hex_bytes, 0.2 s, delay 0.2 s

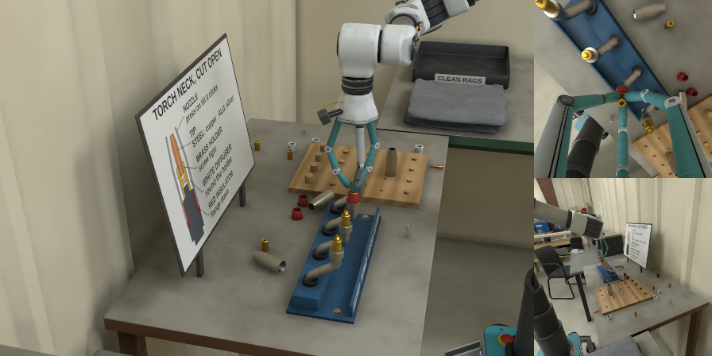R 159 703 1255, 0 100 0, -10 0 99, 9, tips 0 -13 199, 9 4 199, -9 5 199. Base. Camera 869, -1 48 88, 100 2 0

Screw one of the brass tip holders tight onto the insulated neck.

800800800800800800F84800800800800800800800800800800800800
